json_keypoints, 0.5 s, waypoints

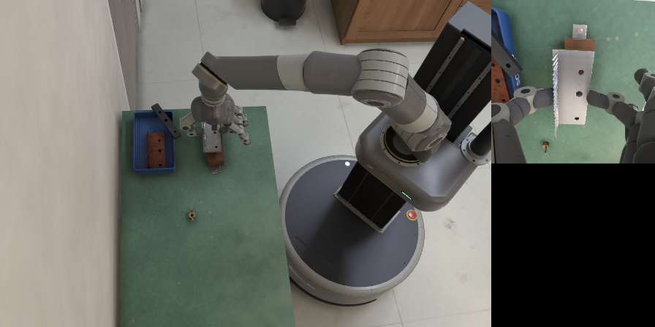R 392 -422 916, -1 0 -100, -74 67 1, 41, tips 0 -35 159, 30 95 176, 0 29 161, -30 96 176. Base. Camera 962 74 2207, -39 -25 -89, -67 74 8
{"arm": {"points": [393.7, -422.5, 1035.8, 414.6, -442.5, 915.5, 369.7, -401.7, 916.2], "thumb": [0.0, -35.5, 158.6], "index": [30.3, 94.7, 175.7], "middle": [0.0, 28.5, 160.9], "ring": [-30.3, 95.7, 176.4]}, "base": [0.0, 0.0, 0.000]}

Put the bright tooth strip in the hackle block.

{"arm": {"points": [394.2, -422.9, 1026.5, 409.6, -437.9, 906.2, 375.7, -407.1, 906.8], "thumb": [0.0, -22.4, 152.4], "middle": [0.0, 8.2, 151.4], "ring": [-30.3, 95.6, 176.4]}}
